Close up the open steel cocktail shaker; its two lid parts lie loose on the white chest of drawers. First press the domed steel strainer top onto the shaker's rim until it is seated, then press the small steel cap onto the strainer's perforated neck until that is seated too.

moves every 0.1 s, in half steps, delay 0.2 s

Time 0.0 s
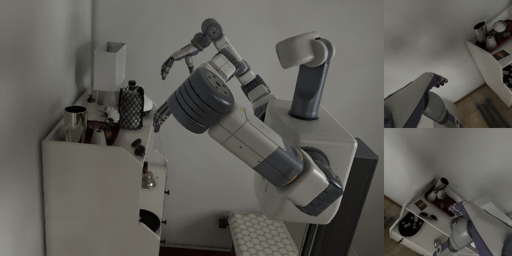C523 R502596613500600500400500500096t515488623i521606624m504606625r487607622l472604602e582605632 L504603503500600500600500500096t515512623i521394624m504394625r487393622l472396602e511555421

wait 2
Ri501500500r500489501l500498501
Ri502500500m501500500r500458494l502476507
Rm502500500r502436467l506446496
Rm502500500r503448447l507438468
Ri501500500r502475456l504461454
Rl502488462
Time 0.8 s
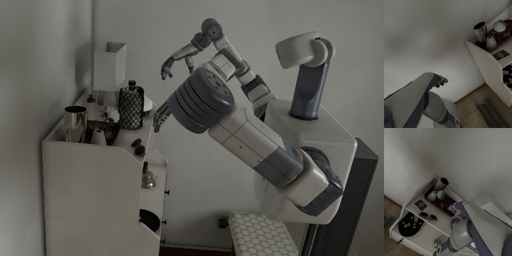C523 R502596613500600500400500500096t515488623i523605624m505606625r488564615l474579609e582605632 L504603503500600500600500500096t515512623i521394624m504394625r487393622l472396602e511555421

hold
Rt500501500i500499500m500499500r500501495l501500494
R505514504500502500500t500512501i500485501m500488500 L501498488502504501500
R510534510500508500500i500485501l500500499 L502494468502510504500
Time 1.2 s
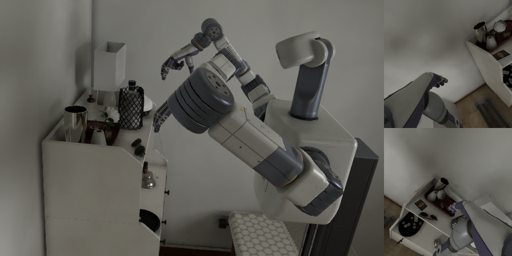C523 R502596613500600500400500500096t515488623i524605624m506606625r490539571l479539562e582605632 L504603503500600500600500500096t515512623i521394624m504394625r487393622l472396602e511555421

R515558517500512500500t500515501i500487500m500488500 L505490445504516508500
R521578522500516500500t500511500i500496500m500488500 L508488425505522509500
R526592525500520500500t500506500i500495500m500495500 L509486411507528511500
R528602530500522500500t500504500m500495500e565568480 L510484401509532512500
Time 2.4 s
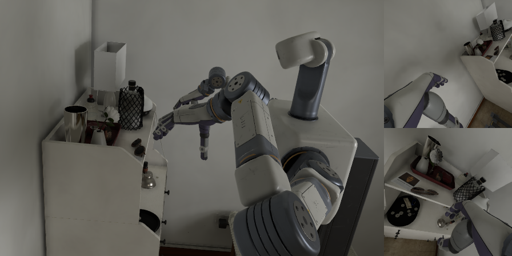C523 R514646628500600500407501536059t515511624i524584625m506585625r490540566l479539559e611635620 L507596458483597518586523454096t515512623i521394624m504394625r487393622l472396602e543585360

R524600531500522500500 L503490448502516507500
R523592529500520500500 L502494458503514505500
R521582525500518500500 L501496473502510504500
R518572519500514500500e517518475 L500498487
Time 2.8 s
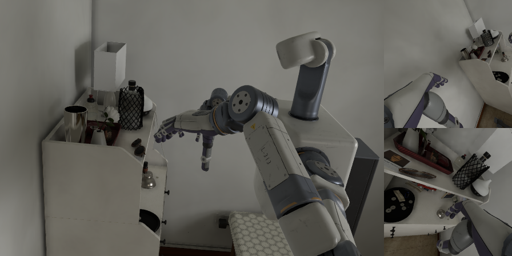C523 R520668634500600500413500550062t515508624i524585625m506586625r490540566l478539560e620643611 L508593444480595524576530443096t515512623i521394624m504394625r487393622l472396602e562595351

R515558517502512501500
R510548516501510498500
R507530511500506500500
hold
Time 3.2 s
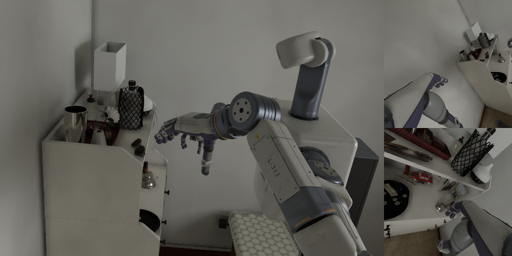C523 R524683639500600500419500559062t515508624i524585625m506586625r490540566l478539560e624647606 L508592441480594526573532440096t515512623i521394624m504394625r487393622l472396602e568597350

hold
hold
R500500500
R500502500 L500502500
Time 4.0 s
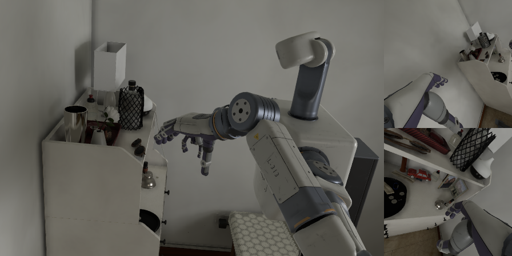C523 R525688640500600500421500561062t515508624i524585625m506586625r490540566l478539560e624649604 L508593441480595525573532440096t515512623i521394624m504394625r487393622l472396602e568597350

R500558500e500550497 L498556499e506550499
R500556500e498550499 L500556500e506550499
R500550500e498548499 L502552501e503548500
R500544500e500544500 L502546501e500546500
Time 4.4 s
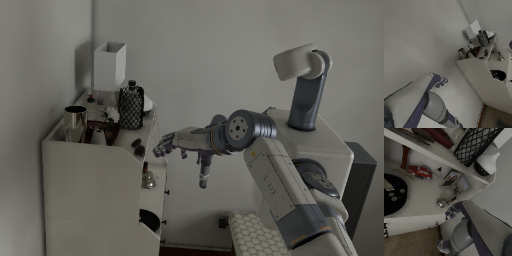C523 R525697640500600500421500561062t515508624i524585625m506586625r490540566l478539560e624658604 L508602441480595525573532440096t515512623i521394624m504394625r487393622l472396602e569606350

R500542500e500544500 L500544500e500544500
R500544500e500544500 L500544500e500544500
R500544500e500544500 L500544500e500544500
R500544500e499544502 L500542500e500544500
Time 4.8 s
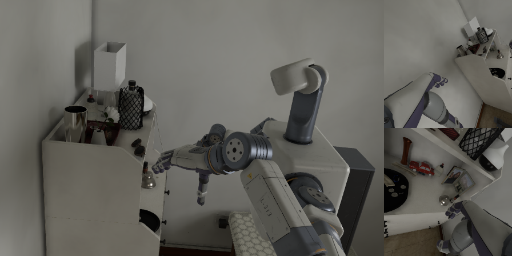C523 R525707640500600500421500561062t515508624i524585625m506586625r490540566l478539560e624667604 L508613441480595525573532440096t515512623i521394624m504394625r487393622l472396602e569616350

R500544500e499546502 L500544500e500546500
R500542500e499546502 L500542500e497546500
R500532500e500542503 L500532500e490542503
R500518500e500524503 L500518500e492526501
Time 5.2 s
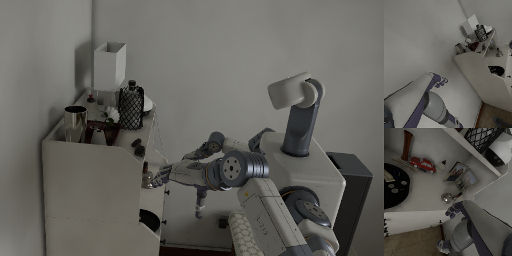C523 R525716640500600500421500561062t515508624i524585625m506586625r490540566l478539560e624677604 L508622441480595525573532440096t515512623i521394624m504394625r487393622l472396602e569625350

hold
hold
hold
hold
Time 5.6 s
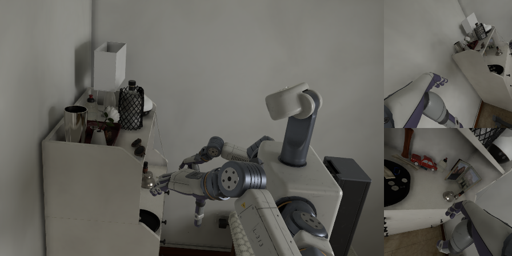C523 R525721640500600500421500561062t515508624i524585625m506586625r490540566l478539560e624682604 L508626441480595525573532440096t515512623i521394624m504394625r487393622l472396602e568631350

hold
hold
B507500496
L500500500 B518500488
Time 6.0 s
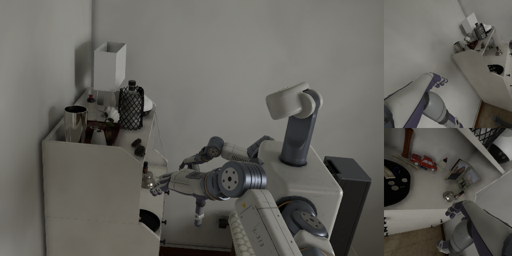C523 R525721640500600500421500561062t515508624i524585625m506586625r490540566l478539560e624682604 L508626441480595525573532440096t515512623i521394624m504394625r487393622l472396602e568631350

B531500479
L486504502 B542501472
B551502466
B558503461
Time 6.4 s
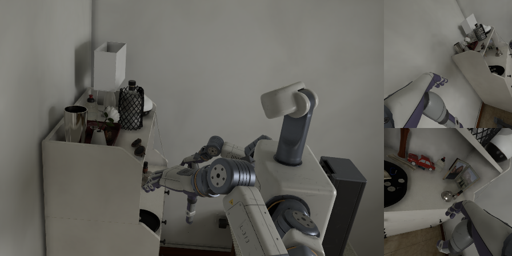C523 R524720642499600500423499564062t515508624i524585625m506586625r490540566l478539560e621682603 L501626444480594526571532437096t515512623i521394624m504394625r487393622l472396602e556631351

B562505458
B562507458
B560509460
B555510463
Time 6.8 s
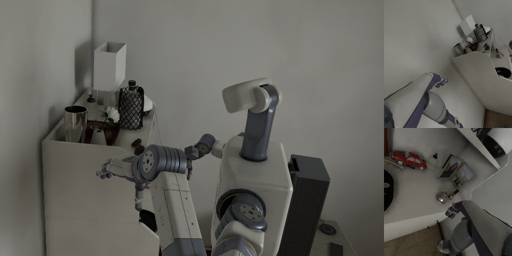C523 R516721649499600500431500572062t515508624i524585625m506586625r490540566l478539560e609682599 L470626455484595528563532429096t515512623i521394624m504394625r487393622l472396602e516631356

B547510468
B537509474
B526507481
B514504489
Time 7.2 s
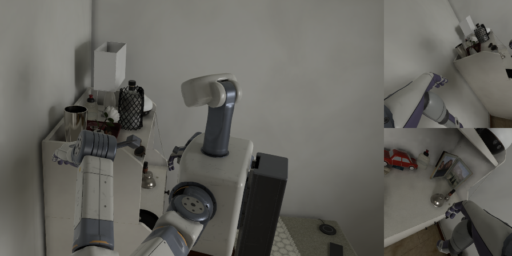C523 R509721654500600500440500580062t515508624i524585625m506586625r490540566l478539560e596682594 L441627466487595530555532423096t515512623i521394624m504394625r487393622l472396602e476631363

hold
hold
hold
hold
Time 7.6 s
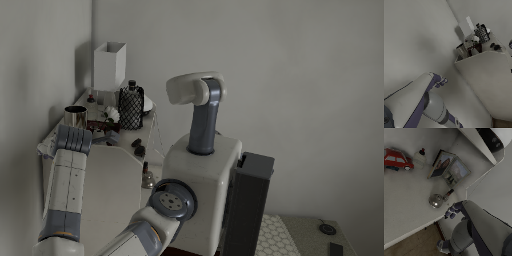C523 R508721655500600500443500582062t515508624i524585625m506586625r490540566l478539560e592682592 L432627470489595530552532421096t515512623i521394624m504394625r487393622l472396602e463631366

hold
R483508512 B500500500
R467516525
R452524538
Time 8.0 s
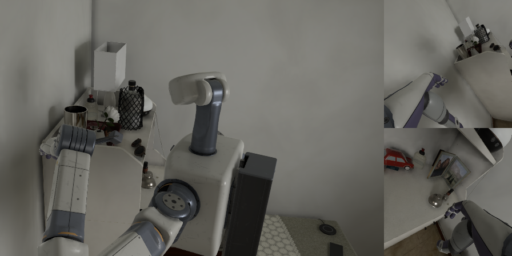C523 R508721655500600500443500582062t515508624i524585625m506586625r490540566l478539560e593682592 L433626470488595530552532421096t515512623i521394624m504394625r487393622l472396602e463631366

R441530545
R432534551
R428534553
R433532549
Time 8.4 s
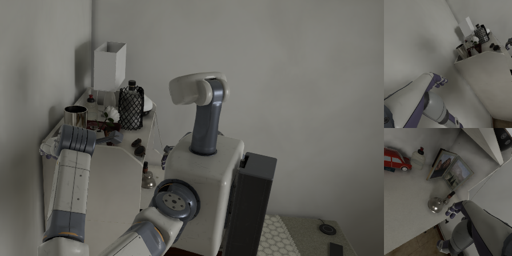C523 R500726662500600499443500582062t515508624i524585625m506586625r490540566l478539560e585683600 L434626470488595530552532421096t515512623i521394624m504394625r487393622l472396602e463631366

R441528545
R449524539e449494536
R457520532
R466516524
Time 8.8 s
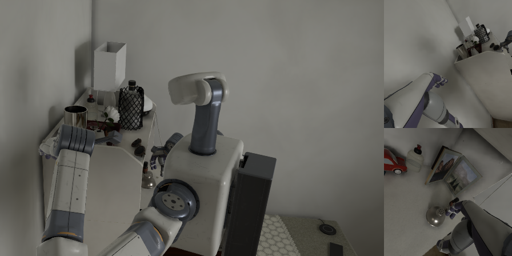C523 R486732672500600499443500582062t515508624i524585625m506586625r490540566l478539560e571683611 L433626470488595530552532421096t515512623i521394624m504394625r487393622l472396602e463631366

R475512519
R487506510
hold
R500500500
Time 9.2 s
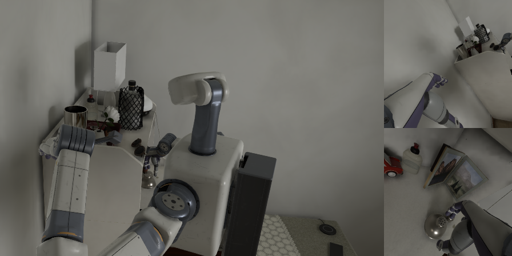C523 R478736678500600499443500582062t515508624i524585625m506586625r490540566l478539560e563683615 L433626470488595530552532421096t515512623i521394624m504394625r487393622l472396602e463631366

R500500500
hold
R495508506t500505500i500495500m500495500
R486522517
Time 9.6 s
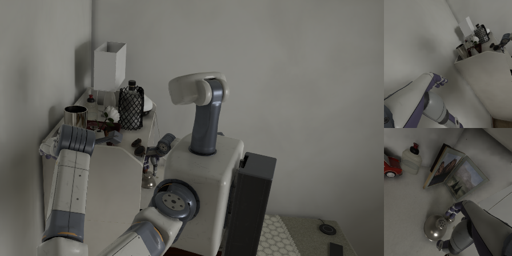C523 R478736679500600500443500582062t515508624i524585625m506586625r490540566l478539560e563683615 L433626470488595530552532421096t515512623i521394624m504394625r487393622l472396602e463631366

R483534525t500505500i500495500m500495500
R484542520t500505500
R491542511t501521497i499490499m500491498r500500498l501500498
R498534503501500498500t500507500i500496500m500496500r500500499l501500500
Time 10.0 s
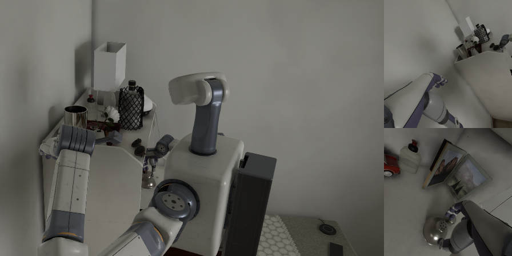C523 R476740682500600500443500582053t515513624i524580625m506581625r490540566l478539560e559684616 L433626470488595530552532421096t515512623i521394624m504394625r487393622l472396602e463631366

R500520500t500497500i500501500m500500501r500500501
Rt499489501l500500501
R500502500r500500501
hold
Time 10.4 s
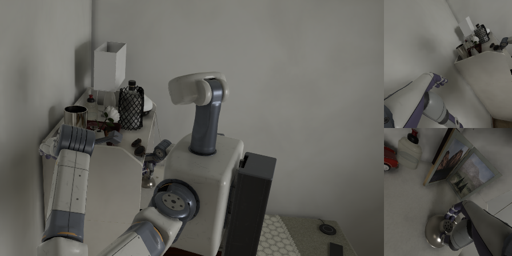C523 R474747683500600500443500582039t515522624i523575625m506576625r490540565l479539559e555687615 L433626470488595530552532421096t515512623i521394624m504394625r487393622l472396602e463631366

Rt500499500
Rt500506500i500495500m500495500
hold
Rm500494500
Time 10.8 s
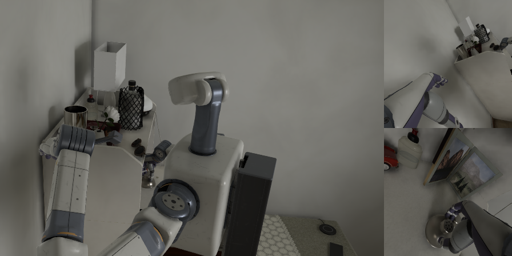C523 R474747683500600500443500582049t515515624i523579625m506578626r490540566l479539560e555687615 L433626470488595530552532421096t515512623i521394624m504394625r487393622l472396602e463631366

Rt500504500i500495500m500499500
Rt500504500i500495500
Ri500495500
Rt500504500i500495500
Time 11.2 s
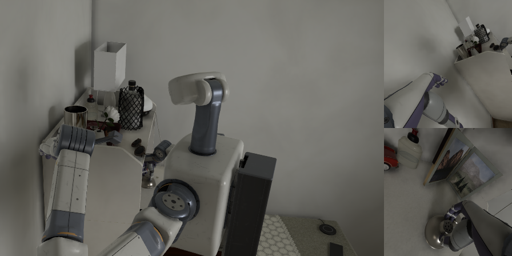C523 R474747683500600500443500582037t515521624i523573625m506573626r490540566l479539560e555687615 L433626470488595530552532421096t515512623i521394624m504394625r487393622l472396602e463631366

Rt500504500i500495500
Rt500500499i500499500m500499500
Rt501507499i500496499m500495499r500500499l500500499
Rt501515497i499493498m500492498r500500497l501500497
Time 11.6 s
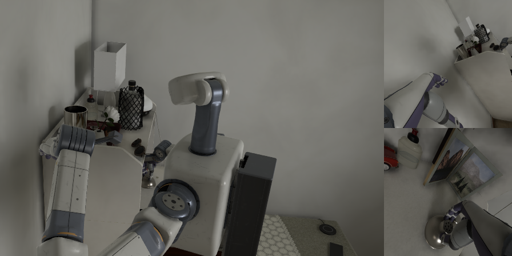C523 R474747683500600500443500582032t515524625i524569626m506574626r490540566l479539560e555687615 L433626470488595530552532421096t515512623i521394624m504394625r487393622l472396602e463631366

Rt502520495i499490497m500490497
R500498500m500491497r500500497
R501484498t502520494i499489497m500489497r500500497l501500497
R504464498i498487497m500492498
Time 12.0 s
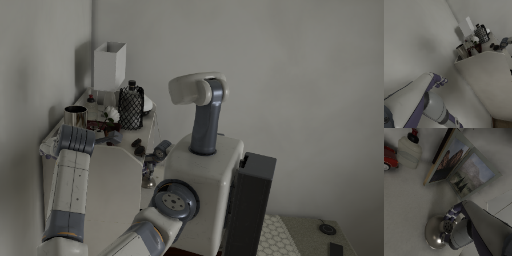C523 R474747683500600500443500582029t515526624i524568625m506572625r490540564l479539557e555687615 L433626470488595530552532421096t515512623i521394624m504394625r487393622l472396602e463631366

R520446491i498488497r500500497
R540442478r500500497l500500498
R565456460
R584474449
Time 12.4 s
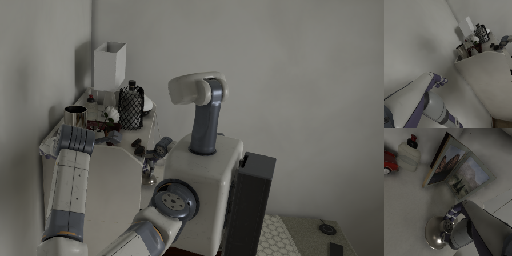C523 R476741682500600500443500582027t515527624i524567625m506570625r490540561l479539555e559684616 L433626470488595530552532421096t515512623i521394624m504394625r487393622l472396602e463631366

R595478445r500501498l500501498
R591466447
R573440453500498500500
R549416460500494500500r500501499l500501499
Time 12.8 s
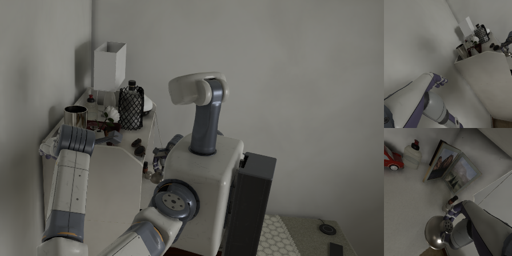C523 R492734673500600500443500582027t515527624i524567625m506570625r490540558l479539553e576682609 L433626470488595530552532421096t515512623i521394624m504394625r487393622l472396602e463631366

R521398473498490499500
R501392486498490499500e510464516
R489388491497488500500r499501499l500501500e499464527
R486388492497488500500e491468531
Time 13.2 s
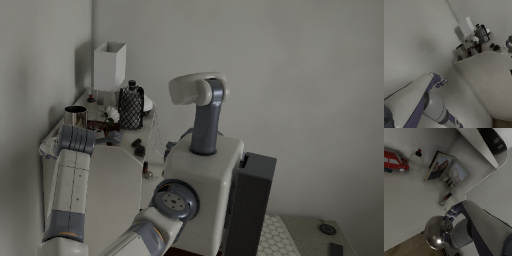C523 R503718664500600501440500580027t515527624i524567625m506570625r490541557l478541551e588678601 L433626470488595530552532421096t515512623i521394624m504394625r487393622l472396602e463631366

R486388492500488500500e484470533
R486386492500490500500e479468537
R486390492500490500500e476468537
R483388489500490500500e471466540
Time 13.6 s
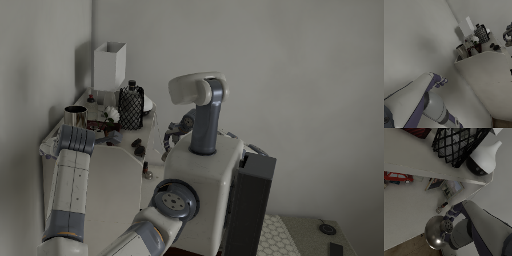C523 R501694663500600500434500575027t515527624i524567625m506570625r490542556l478542551e587671607 L433626470488595530552532421096t515512623i521394624m504394625r487393622l472396602e463631366

R480390487500488500500e467462542
R475390483498488499500e461456546
R471394479498490499500e456448546
R467396477500492500500
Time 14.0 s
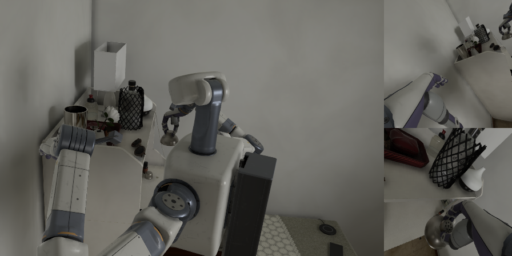C523 R497671660500600500428499569027t515527624i524567625m506570625r490542556l478542551e581664615 L433626470488595530552532421096t515512623i521394624m504394625r487393622l472396602e463631366

R464398471500492500500
R459400468500492500500
R455402467500492500500
R453404466500492500500
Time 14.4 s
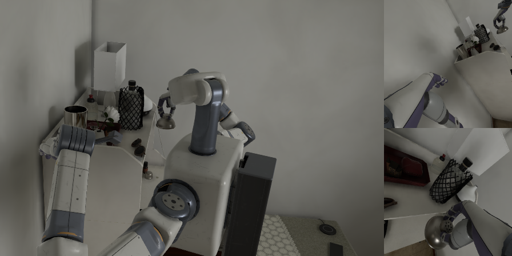C523 R491650655500600500424500564027t515527624i524567625m506570625r490542556l478542551e571653624 L433626470488595530552532421096t515512623i521394624m504394625r487393622l472396602e463631366

R452404464500492500500
R450404460500492500500
R447412458500492500500
R440420453500492500500
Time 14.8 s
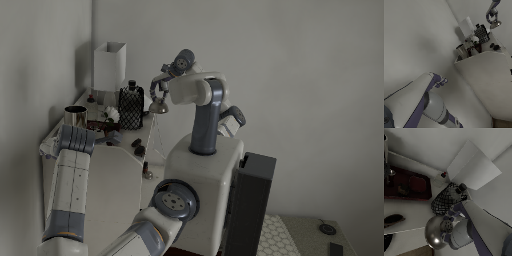C523 R481629648500600500420500560027t515527624i524567625m506570625r490542556l478542551e560638631 L433626470488595530552532421096t515512623i521394624m504394625r487393622l472396602e463631366

R433432447500492500500e440428501
R426446439500492500500e438434497
R418464433500492500500e438442494
R416478429499494502500
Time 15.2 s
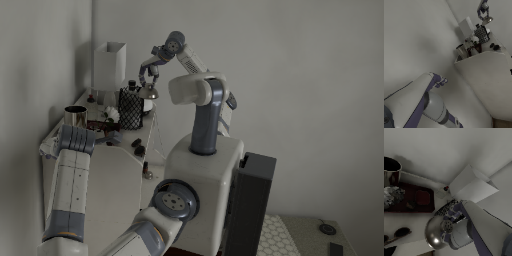C523 R469612638500600500417500555027t515527624i524567625m506570625r490542556l478542551e548622632 L433626470488595530552532421096t515512623i521394624m504394625r487393622l472396602e463631366

R415492427499492502500
R415502427500492500500
R418506430500492500500
R421506432499494502500e440470483
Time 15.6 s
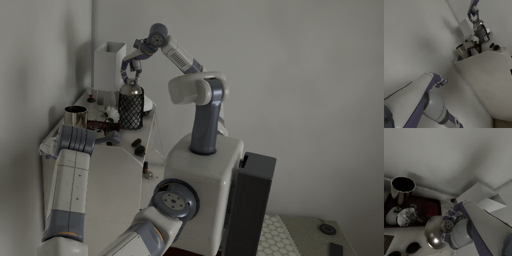C523 R452607624500600500414500550027t515527624i524567625m506570625r490542556l478542551e535610630 L433626470488595530552532421096t515512623i521394624m504394625r487393622l472396602e463630366

R430504440499494502500e442476483
R438504446500494500500e448478482
R449502455502494501500e457480484
R457502464
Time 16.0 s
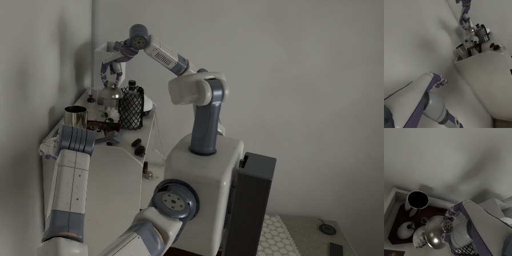C523 R435608610501600500411501546027t515527624i524567625m506570625r490542556l478542551e523603626 L433627470488595530552532421096t515512623i521394624m504394625r487393622l472396602e463631366

R467500471499496502500
R475502477
R486502489
hold
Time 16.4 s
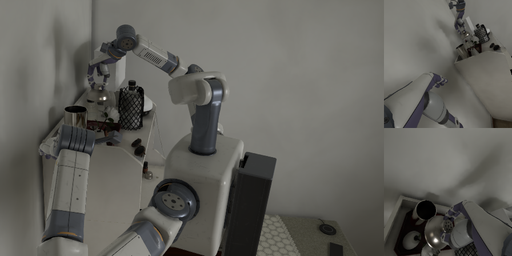C523 R426609602500600500410500543027t515527624i524567625m506570625r490542556l478542551e515599623 L433626470488595530552532421096t515512623i521394624m504394625r487393622l472396602e463631366

hold
hold
hold
R479502491502500501500
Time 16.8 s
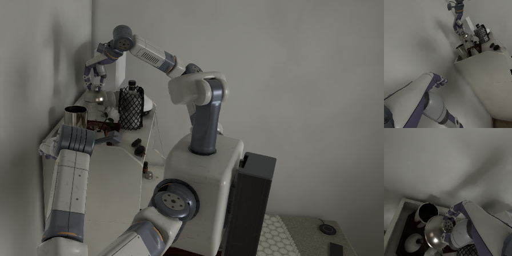C523 R424609600500600500410500543027t515527624i524567625m506570625r490542556l478542551e513599622 L433626470488595530552532421096t515512623i521394624m504394625r487393622l472396602e463631366

R455506482
R436510475503500502500
R431514474502500504500
R443524478502500504500
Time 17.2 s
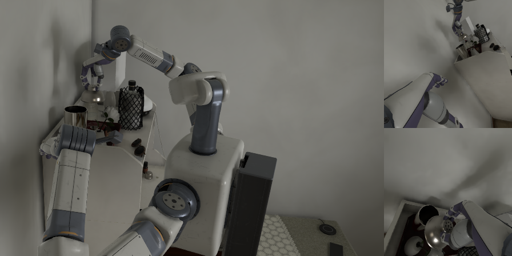C523 R420609599499600500409499543027t515527624i524567625m506570625r490542556l478542551e510598621 L434626470488595530552532421096t515512623i521394624m504394625r487393622l472396602e463631366

R461532485
R481534492e492502497
R492530497e503502502
R498522499
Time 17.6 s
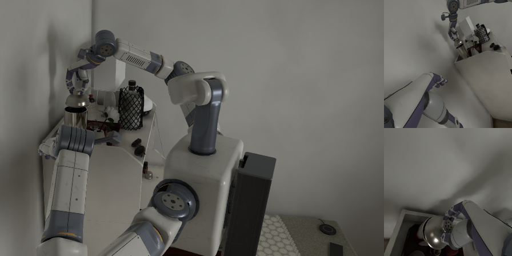C523 R408614594498600501410497543027t515527624i524567625m506570625r490542556l478542551e502597617 L433626470488595530552532421096t515512623i521394624m504394625r487393622l472396602e463631366

R500518500
R499518502
R499524502500500497500
R498532503
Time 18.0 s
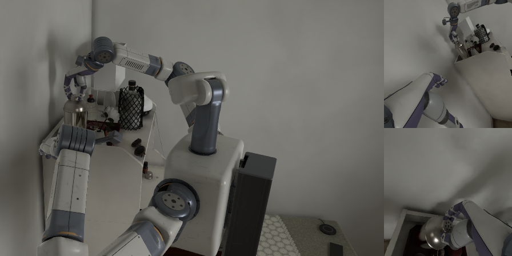C523 R407619594497600502410497543027t515527624i524567625m506570625r490542556l478542551e502597618 L433626470488595530552532421096t515512623i521394624m504394625r487393622l472396602e463630366

R495542506501500493500
R494550508499500492500
R492556507497500490500
hold
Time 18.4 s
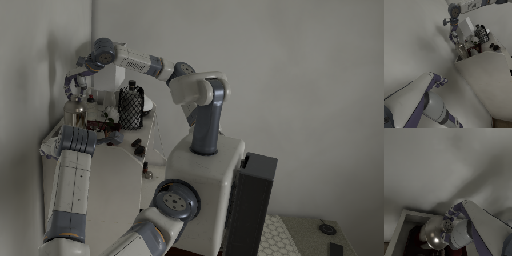C523 R407619594496600502410495543027t515527624i524567625m506570625r490542556l478542551e503597618 L434626470488594530552532421096t515512623i521394624m504394625r487393622l472396602e464630366

hold
hold
R495544506499500492500
R496530505501500493500
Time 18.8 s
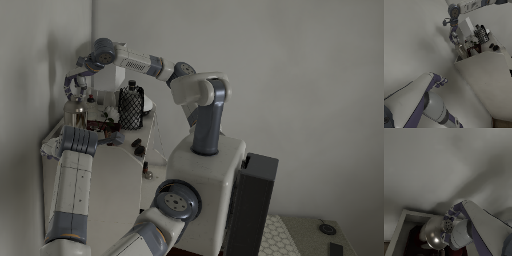C523 R407619593496600502410496543027t515527624i524568625m506570625r490542556l478542551e502597618 L435626469488594531552532421096t515512623i521394624m504394625r487393622l472396602e464630366

R498516503501500496500
R499504502500498497500
R500496500
R500490500498500499500
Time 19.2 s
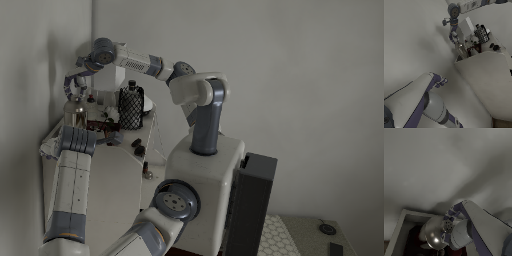C523 R407619594496600502410496543027t515527624i524567625m506570625r490542556l478542551e503597617 L434626470488595530552532421096t515512623i521394624m504394625r487393622l472396602e463631366

R501490498
hold
hold
hold
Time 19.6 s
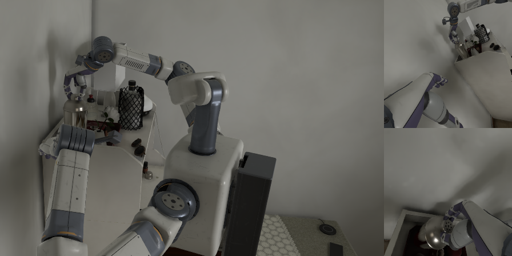C523 R407618594497600501410497543027t515527624i524567625m506570625r490542556l478542551e503596617 L433626470488595530552532421096t515512623i521394624m504394625r487393622l472396602e463631366

hold
R500500500
R500504500
R500506500
